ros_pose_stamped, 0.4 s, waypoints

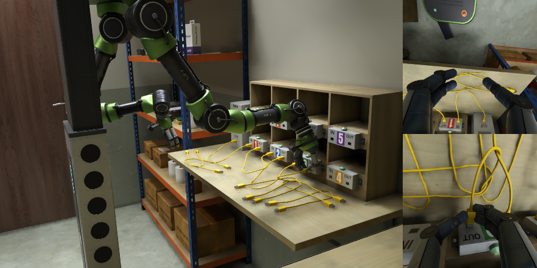R 661 -256 926, 13 18 -97, -17 97 16, 8, tips 0 -11 143, 12 13 146, -12 14 146. L 284 218 977, 27 0 -96, 0 100 0, 46, tips 0 32 145, 12 -32 146, -12 -31 146. Base. Camera -244 -1295 1402, 40 89 -23, 91 -42 -5
right_pose: {position: {x: 0.6609, y: -0.2559, z: 0.9259}, orientation: {x: -0.077, y: 0.991, z: 0.086, w: 0.073}}
right_gripper: {position: 0.0079}
right_thumb: {thumb_x: 0.0000, thumb_y: -0.0113, thumb_z: 0.1433}
right_index: {index_x: 0.0115, index_y: 0.0131, index_z: 0.1459}
right_middle: {middle_x: -0.0115, middle_y: 0.0143, middle_z: 0.1463}
left_pose: {position: {x: 0.2839, y: 0.2180, z: 0.9774}, orientation: {x: -0.002, y: 0.991, z: 0.000, w: 0.137}}
left_gripper: {position: 0.0463}
left_thumb: {thumb_x: 0.0000, thumb_y: 0.0321, thumb_z: 0.1450}
left_index: {index_x: 0.0115, index_y: -0.0316, index_z: 0.1461}
left_middle: {middle_x: -0.0115, middle_y: -0.0311, middle_z: 0.1463}
base: {forward: 0.0000, left: 0.0000, turn_left: 0.000}

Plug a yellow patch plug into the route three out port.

right_pose: {position: {x: 0.6672, y: -0.2565, z: 0.9258}, orientation: {x: -0.077, y: 0.991, z: 0.086, w: 0.073}}
right_gripper: {position: 0.0000}
right_thumb: {thumb_x: 0.0000, thumb_y: 0.0118, thumb_z: 0.1303}
right_index: {index_x: 0.0115, index_y: -0.0077, index_z: 0.1359}
right_middle: {middle_x: -0.0115, middle_y: -0.0067, middle_z: 0.1363}
left_pose: {position: {x: 0.2835, y: 0.2180, z: 0.9775}, orientation: {x: -0.002, y: 0.991, z: 0.000, w: 0.137}}
left_gripper: {position: 0.0465}
left_thumb: {thumb_x: 0.0000, thumb_y: 0.0327, thumb_z: 0.1451}
left_middle: {middle_x: -0.0115, middle_y: -0.0314, middle_z: 0.1463}
base: {forward: 0.0001, left: 0.0000, turn_left: 0.000}
